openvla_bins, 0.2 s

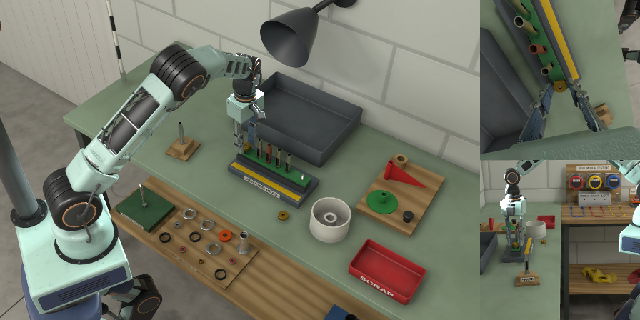R 17 -54 1633, 1 69 72, -72 51 -48, 39. Base. Camera 2025, -1 -70 -71

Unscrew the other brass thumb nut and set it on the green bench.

128 128 128 129 192 193 71 128 128 128
